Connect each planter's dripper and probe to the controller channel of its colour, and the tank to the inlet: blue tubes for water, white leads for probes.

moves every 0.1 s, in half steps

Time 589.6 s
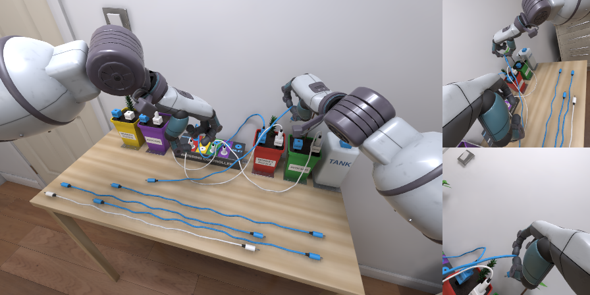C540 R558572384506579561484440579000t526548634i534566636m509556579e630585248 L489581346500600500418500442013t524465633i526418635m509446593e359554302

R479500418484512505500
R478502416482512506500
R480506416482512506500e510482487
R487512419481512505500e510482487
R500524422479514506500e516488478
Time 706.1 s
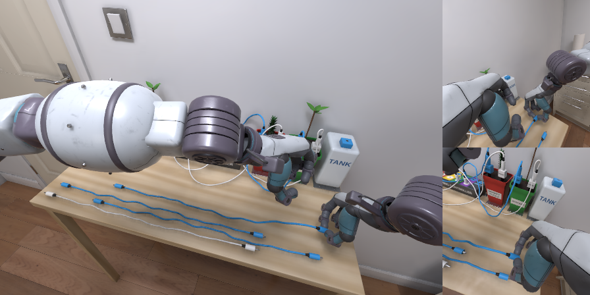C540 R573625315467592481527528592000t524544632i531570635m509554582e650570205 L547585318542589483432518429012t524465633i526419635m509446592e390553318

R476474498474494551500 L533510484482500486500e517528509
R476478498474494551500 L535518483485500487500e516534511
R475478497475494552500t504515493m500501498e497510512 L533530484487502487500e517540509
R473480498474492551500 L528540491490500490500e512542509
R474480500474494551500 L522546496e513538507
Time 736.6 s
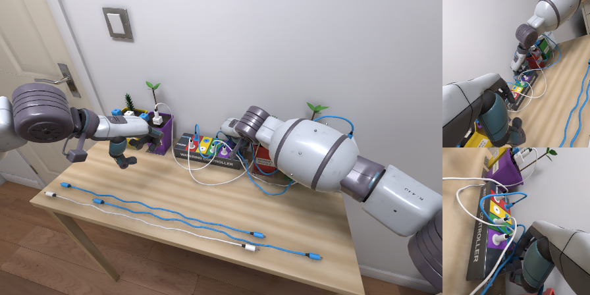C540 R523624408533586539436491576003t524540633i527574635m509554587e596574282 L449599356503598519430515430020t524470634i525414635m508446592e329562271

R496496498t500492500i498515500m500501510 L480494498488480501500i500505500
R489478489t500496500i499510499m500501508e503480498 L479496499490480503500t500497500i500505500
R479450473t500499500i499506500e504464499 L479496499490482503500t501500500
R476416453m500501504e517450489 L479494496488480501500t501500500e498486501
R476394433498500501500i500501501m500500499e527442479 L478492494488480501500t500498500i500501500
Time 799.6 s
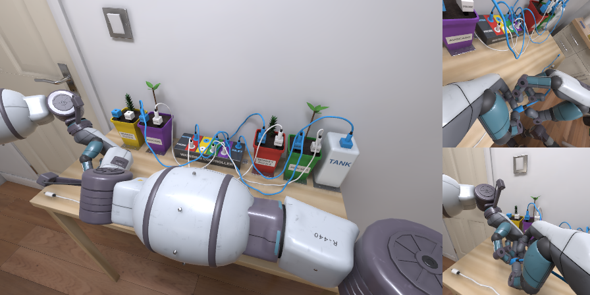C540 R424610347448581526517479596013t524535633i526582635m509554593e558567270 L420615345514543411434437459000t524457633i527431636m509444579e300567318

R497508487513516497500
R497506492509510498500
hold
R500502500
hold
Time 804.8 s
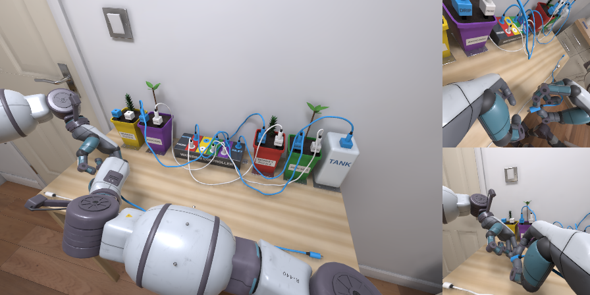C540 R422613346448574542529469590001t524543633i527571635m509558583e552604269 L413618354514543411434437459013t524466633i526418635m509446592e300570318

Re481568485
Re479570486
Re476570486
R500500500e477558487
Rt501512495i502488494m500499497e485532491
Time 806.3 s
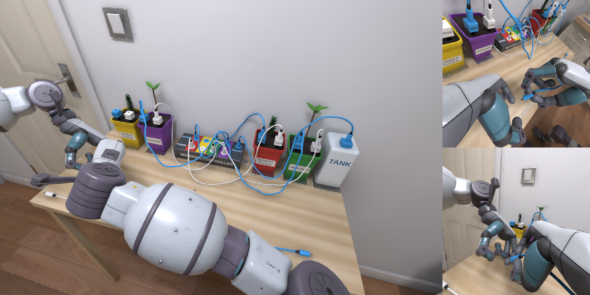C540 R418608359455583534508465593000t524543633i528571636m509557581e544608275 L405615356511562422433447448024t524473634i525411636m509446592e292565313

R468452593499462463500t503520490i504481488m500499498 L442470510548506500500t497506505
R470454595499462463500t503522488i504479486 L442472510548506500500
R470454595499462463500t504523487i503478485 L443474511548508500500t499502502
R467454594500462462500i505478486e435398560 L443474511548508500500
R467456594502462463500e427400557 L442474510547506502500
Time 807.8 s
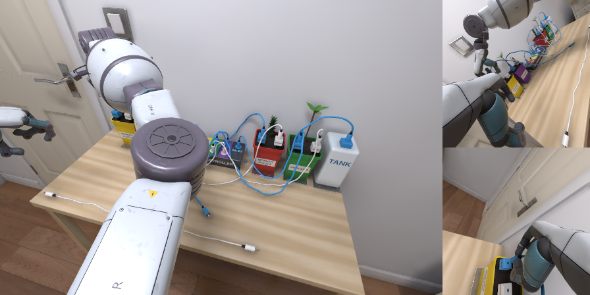C540 R403591424512598518423498564000t523543633i527571636m509556580e483558309 L365600367506597524423520439035t523480640i523404641m509446592e255566266

hold
Rt504520490i504481488m500500498
Rt503516493i503484491m500501497
Rt502512495i502488493
Rt502511495i500489494m500500498
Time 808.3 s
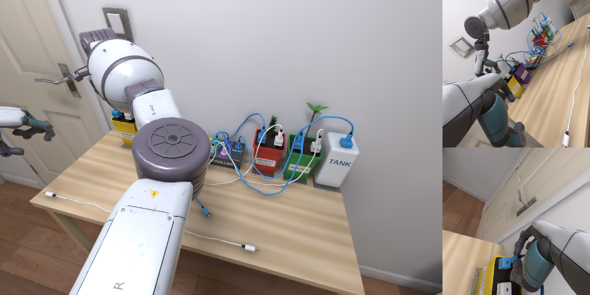C540 R404592424512598518423498564000t523543633i531570636m509557578e484558309 L365600367506597524423520440035t523480640i523404641m509446592e255567266

Rt502512495i498489494m500499499
hold
Rt503513494i503487493m500499500
Rt503514494
R500502500500500503500m500499500
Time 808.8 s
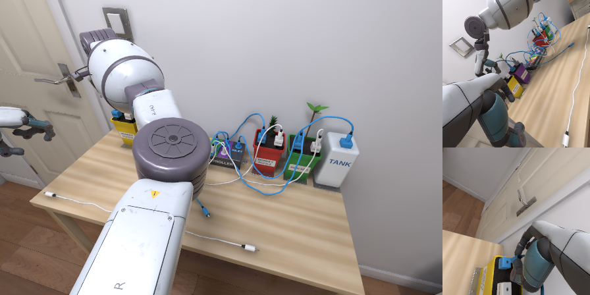C540 R404592424512598518423498564000t523543633i529570636m509556578e484558309 L365600367506597524423520440035t523480640i523404641m509446592e255567266

R500508500494500512500t503515494i502486492e507506499
R503512500491500517500t503515493e508514501
R503514500493500513500t503517492i500485490e509516498
R500514500t504518491i498484490e506512498
R497510500
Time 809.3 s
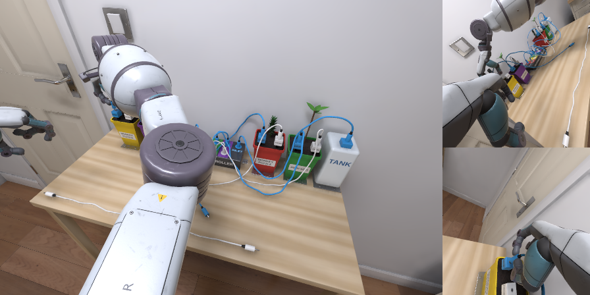C540 R404594424503599514424493564000t522544633i534569636m509556579e486560309 L365600367506597524423520440035t523480640i523404641m509446592e255566266

R499510498t504519491i497484490
R500510500t504520490i503481488
R501512502t504521489i504480487
R500512503t505523488i505478486
R500514503t505525486i505477484
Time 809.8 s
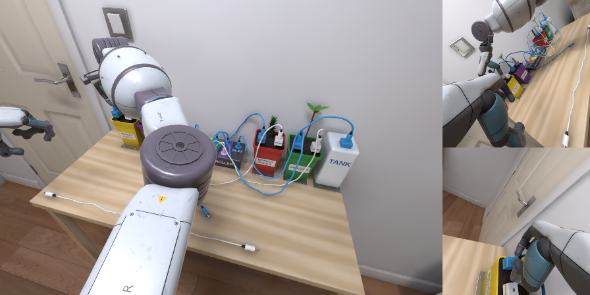C540 R404596424503599514424493564000t523543633i528571637m509556578e486561309 L365600367506597524423520440035t523480640i523404641m509446592e255566266

hold
Rt505525487
hold
hold
R501516502
R501522502
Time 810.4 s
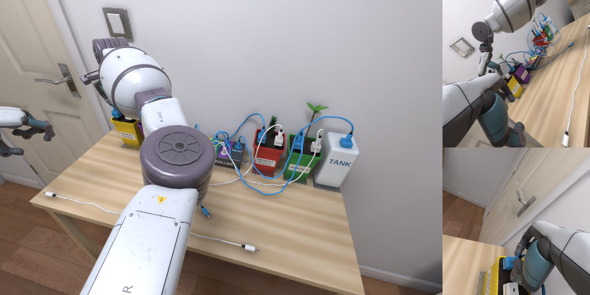C540 R404596424503599514424493564000t523543633i527571636m509556578e486562309 L365600367506597524423520440035t523480640i523404641m509446592e255566266

R501528502
R501532504
R501534504
R501530504
hold
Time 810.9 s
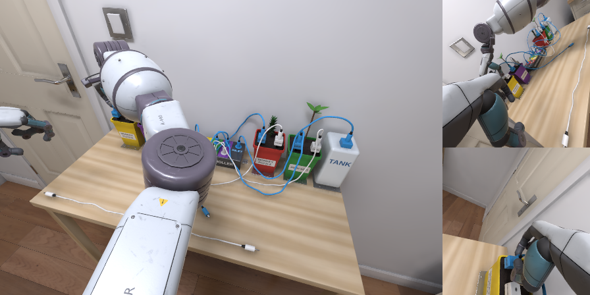C540 R404597424503599515424493564000t522543632i527571636m509556578e486563309 L365599366506597524423520440035t523480640i523404641m509446592e255566266

hold
hold
R501516504
R500506503
R498500501
R498498501
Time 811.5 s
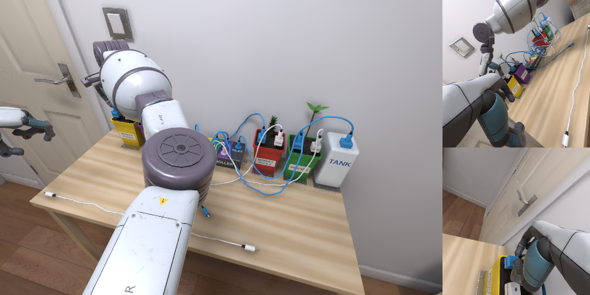C540 R404597424503599514424494564000t523543633i527571636m509556578e486563309 L365600367506597524423520440035t523480640i523404641m509446592e255567266

hold
R500498500
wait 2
Rt504522488i504479486m500500501 L512498499t501497494i501503494
Rt503511494i502490493m500499506 L523494497498502501500t501493493i502507493
Rt502498499i499504498m500498512 L536492495497504502500t501490494i502509495
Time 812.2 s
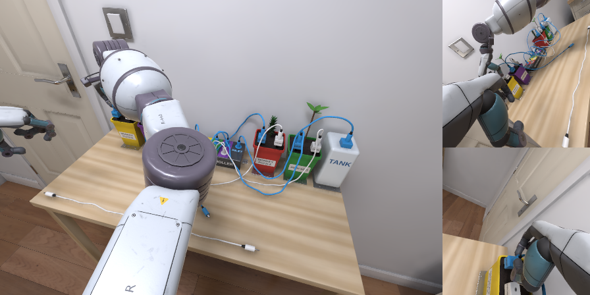C540 R404597423503599514424494564000t523543633i528571636m509556579e486562309 L367599366506597523422519440030t524477635i524407637m509446592e256566267

R499496498t501493501i498509499m500499510 L543490494496504505500t500490498i501510499
R495476481t501492500i498510499m500501510 L547490492496506505500i500505500
R491454459m500501506e534472491 L548488490498506504500t500496500i500505500e522482538
R485440425t501498500i500502500m500501506e559462485 L548488490498506504500t500499500
R481438398m500500504e571460480 L548486490498506504500i500502500
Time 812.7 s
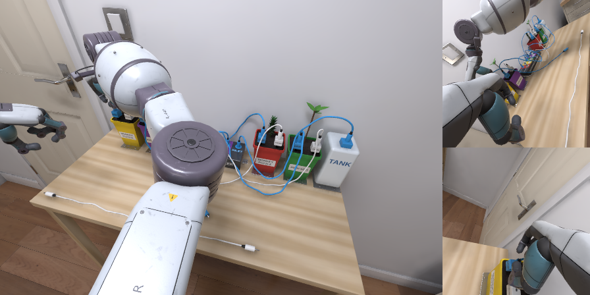C540 R402590416503599514424494564012t524536633i526581635m509555594e492558308 L378597365503598521419515443015t524467633i526417635m509446592e261563277

R485442383498502501500t500501500i500499500m500499502e579462474 L548488490496506505500t500499500i500501500
R496448384498506501500m500499498e578458470 L548488493496504505500t500499499i500503499
R528468389497520502500e590460463 L548490493496504505500t501500500i500501500
R561488399495534504500 L549488492498506504500t500499500
R593514415494546505500m500500499 L548490490498506504500i500499500
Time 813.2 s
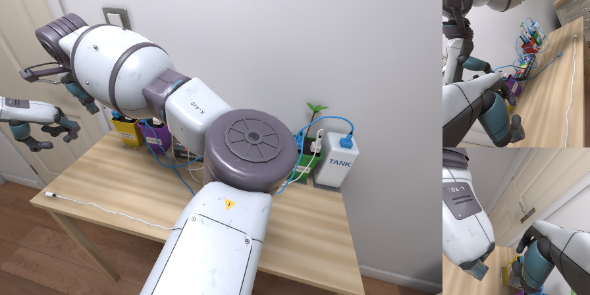C540 R405580388504599514433492574010t524536633i526580635m509554594e515548299 L390594362500598518416509447013t524466633i526419635m509446592e268559287

R608522431496550505500e602488446 L549484492498506504500i500499500
R614532439495554504500e597490442 L548490493495506504500
R614534442494554505500e585492444 L548490493495506504500
R614532442494554505500 L547488492496504505500
R616532440495554504500 L548490490498504504500
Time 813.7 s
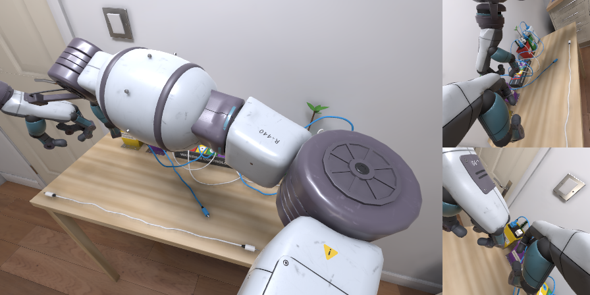C540 R432586371504600509472492596010t524537633i526580635m509554593e539547285 L402591360497599515413505451013t524465633i526418635m509446592e277555297

R616532440497554502500e570506443 L548490490498506504500
R616534440494556502500e566500441 L548488493498506504500
R614532442494556502500e558504445 L548488493496506505500
R616532440494554502500e559510442 L547488492496506505500
R617532442497554502500e555510440 L548488490498506504500
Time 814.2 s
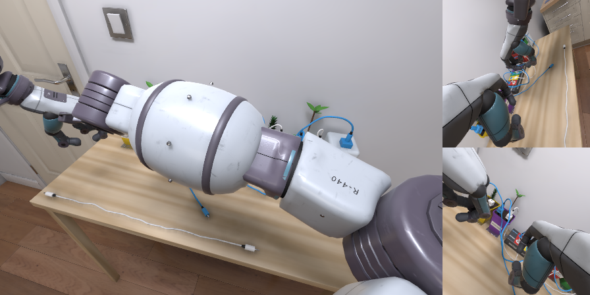C540 R461594355503600505519495598010t524537633i526580635m509554593e556549270 L414588358494599513411500455013t524465633i526418635m509446592e286551306

R617532442495554504500e552510439 L548488490498504504500e541478529
R614536442494554502500e547516440 L547490492495504504500e542476528
R613540443494554502500e546518442 L548486493495506504500e545476528
R601562447496548501500e539528446 L548490493496506505500
R584584458496540501500e532540457 L549488492498506504500e548484529
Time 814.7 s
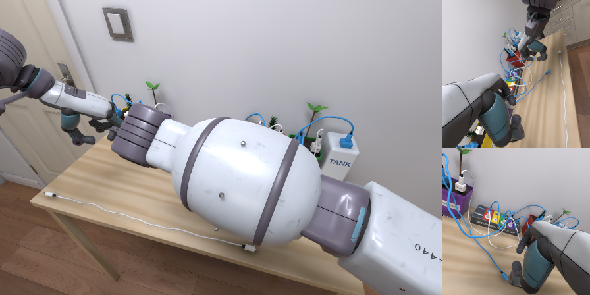C540 R489604340500600502560499580010t524537633i526580635m509554593e569554254 L426585356490599511409495459013t524465633i526418635m509446592e297545314

R553610474497526500500e520550477 L548488490498506504500e549488528
R526626488e509560495 L544496491496506505500e545492526
R507602499499504498500e502546503 L539488498
R502578499e499534506 L528494496498502501500
R499542498 L512496496
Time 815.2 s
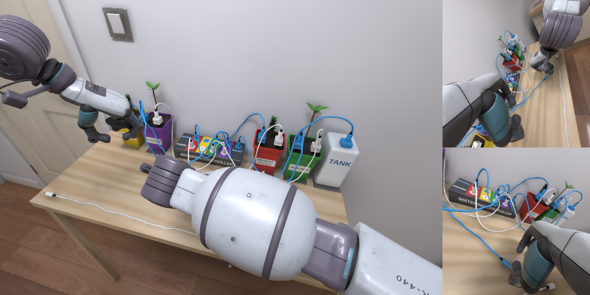C540 R496630337500600500570500572010t524537633i526580635m509554593e571565252 L437583354488599509407492463013t524465633i526418635m509446592e308541319

L503498498
hold
hold
hold
R501516502500498500500
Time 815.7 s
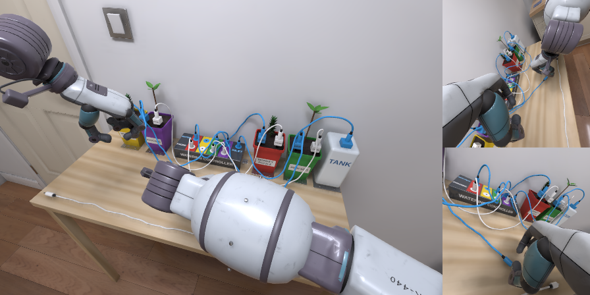C540 R496632337500600500570500572010t524537633i526580635m509554593e571566252 L437582354488599509407492463013t524465633i526418635m509446592e308541319

R501532502500496500500
R500544500
R500540500
R500530500
R500518500
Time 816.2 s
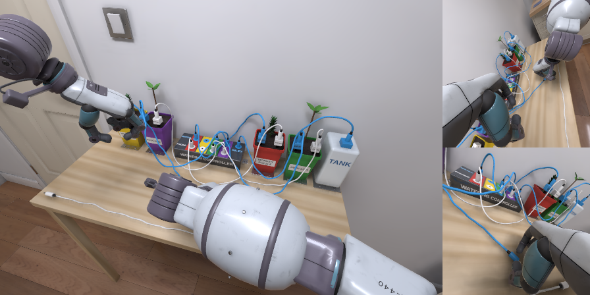C540 R496641337500600500568500573010t524537633i526580635m509554593e571571252 L437582354488599509407492463013t524465633i526418635m509446592e308541319

Re500498500
hold
hold
hold
hold
Rt500502500i501497500 L508500497496500498500
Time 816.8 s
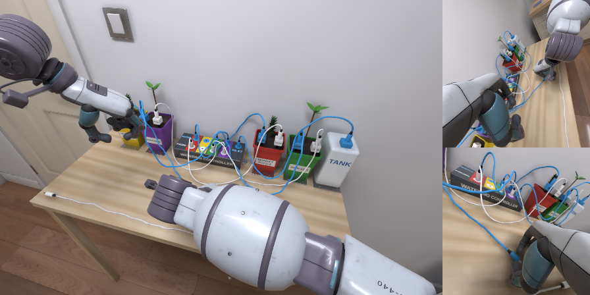C540 R496641337500600500568500573010t524537633i526580635m509554593e571571252 L437582354488599509407492463013t524465633i526418635m509446592e308541319

Rt500504500i501496500 L516502495492500493500
Ri501496500 L525502490487500490500
Rt500503500i500496500 L530504489483500485500
Rt500502500i500496500 L534502489482500484500
Rt500502500i500496500 L533506490483500485500
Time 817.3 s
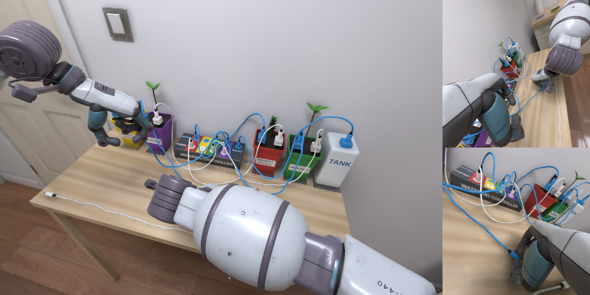C540 R496641337500600500568500573003t524541633i527574635m509554593e571571252 L445583350498600497407497464013t524465633i526418635m509446592e310545321

Rt500503500i501496500 L534504489483500485500
R500502500t500499500i500500501 L533504487483500485500
Rt501505497i501495497m500500498 L533504487482500484500e509522508
R500496500t501511494i501490494m500499496 L533504487482500484500e509520508
R500470500500498503500t502516492i503485491 L533506490482500484500
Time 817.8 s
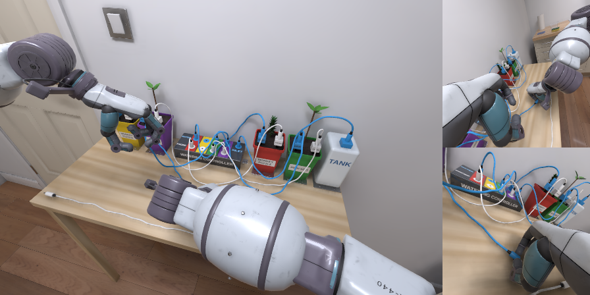C540 R496641337500600500568500573000t524543632i527571634m509554591e571571252 L454584347511598482407504464013t524465633i526418635m509446592e313551324

R497440500501498507500i503487493m500500496 L534504489483500485500
R490432497498498524500t503516493i503486493m500500496e519476465 L533506487482500486500
R482438499498496542500m500500496e525484450 L533504487483500485500
R479452499495496555500m500500496 L534506489482500484500
R478464497494496558500i500485492m500500496 L533508487482500484500
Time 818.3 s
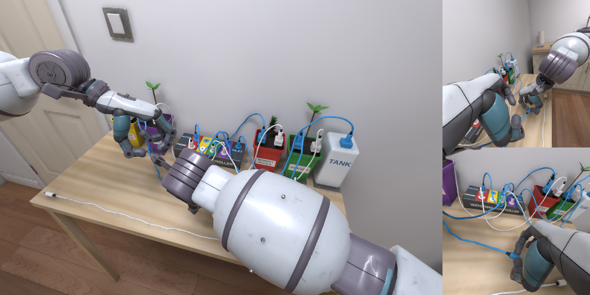C540 R491626336471596497563521575000t524545632i531571635m509554585e576567243 L463585343523591467408510463013t524465633i526418635m509446592e316558326

R478470497494496558500 L534508489483500485500
R478476497494496558500m500500496 L533512487483500485500e513528507
R478478497494496558500 L535520486483500485500
R476478498497496558500 L535530486485500487500
R475480497497496558500t505515492m500501498e514526456 L529540488488500491500
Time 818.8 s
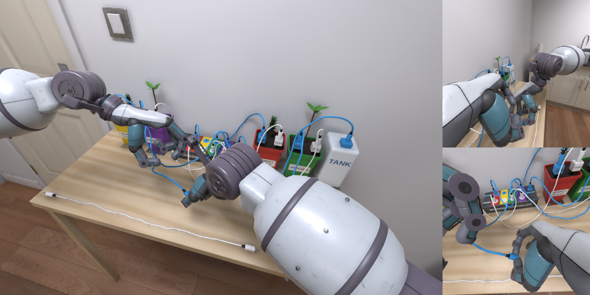C540 R483619335430571491542550575000t523545633i535569634m509554580e581573230 L472589339533583455409516461013t524465633i526418635m509446592e319567328

R476480498496496556500 L521546491
R478482497495496552500 L512544493
R480486498496496544500 L509542495
R487492500498498527500 L513554500e507522502
Rt506515492i495486491m500501500 L516568505e510528503
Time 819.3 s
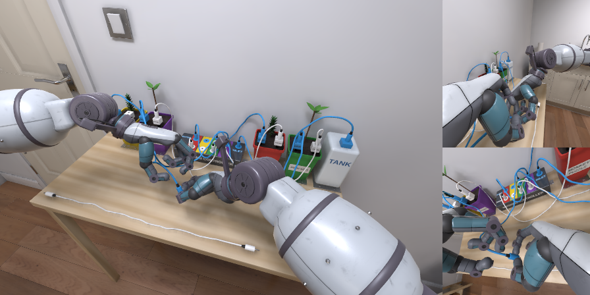C540 R477614335411544487520563575000t523545633i535569634m509555579e583579224 L476602338534582454409516461013t524465633i526418635m509446592e322574329

L514564505e512528503
L510550503e506524501
L506526501e503512500
Le500504500
Rt506515492
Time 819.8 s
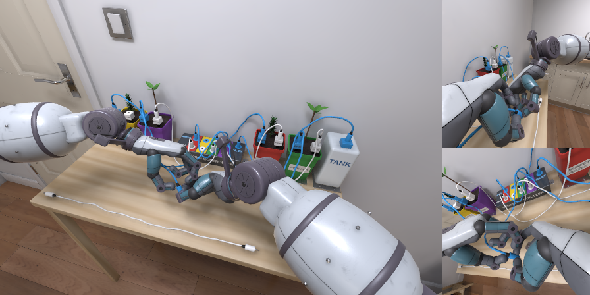C540 R477614335411543487520563575000t524544633i534569635m509556579e583579224 L478610338534582454409516461013t524465633i526418635m509446592e324578330

hold
hold
hold
Rt506516492
hold
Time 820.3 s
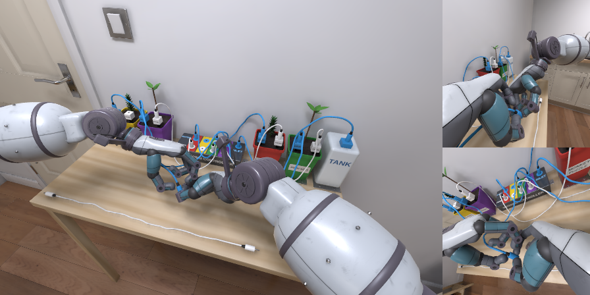C540 R477614335411543487520563575000t525544633i534569635m509556579e583580224 L477610338534582454409516461013t524465633i526418635m509446592e324578330

hold
hold
Lm500500501
hold
Rt506516491i497485490 Lm499500501
hold
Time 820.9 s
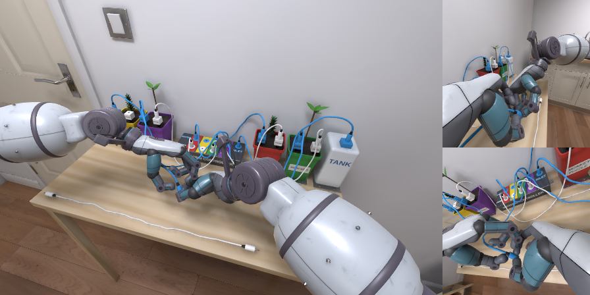C540 R477614335411543487520563575000t526544633i533569635m509556579e583580224 L477610338534582454409516461013t524465633i526418635m509446593e324578330

hold
Rt506516492i500486492
Ri501487493
Ri502488494 Lm501500500
hold
